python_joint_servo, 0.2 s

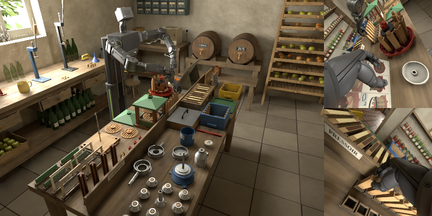R joints 72 28 -93 73 44 -52 62, 651 -127 128, 0 0 -100, 100 1 0, 16, tips 13 25 105, 20 53 106, 5 53 106, -8 34 55, -18 33 50. L joints 99 73 -124 116 100 -32 -31, 431 244 179, 0 0 -100, -48 88 0, 47, tips 12 -9 105, 20 -68 105, 5 -69 106, -8 -34 56, -18 -33 50. Torso joints 841. Base. Camera 1334 -1715 907, -41 78 -47, 89 46 -2
right.servo_j([1.253, 0.481, -1.622, 1.267, 0.769, -0.915, 1.085])
right.gripper.move(0.016)
right.move_thumb(0.013, 0.025, 0.105)
right.move_index(0.020, 0.053, 0.106)
right.move_middle(0.005, 0.053, 0.106)
right.move_ring(-0.008, 0.034, 0.055)
right.move_little(-0.018, 0.033, 0.050)
left.servo_j([1.721, 1.275, -2.166, 2.024, 1.741, -0.551, -0.535])
left.gripper.move(0.047)
left.move_thumb(0.012, -0.009, 0.105)
left.move_index(0.020, -0.068, 0.105)
left.move_middle(0.005, -0.069, 0.106)
left.move_ring(-0.008, -0.034, 0.056)
left.move_little(-0.018, -0.033, 0.050)
torso.move(0.841)
base.move(0.000, 0.000, 0.000)

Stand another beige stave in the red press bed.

right.servo_j([1.242, 0.475, -1.623, 1.254, 0.759, -0.903, 1.089])
right.gripper.move(0.000)
right.move_thumb(0.012, 0.026, 0.105)
right.move_index(0.020, 0.048, 0.106)
right.move_middle(0.005, 0.047, 0.106)
right.move_little(-0.017, 0.033, 0.050)
left.move_thumb(0.012, -0.010, 0.105)
left.move_index(0.020, -0.069, 0.105)
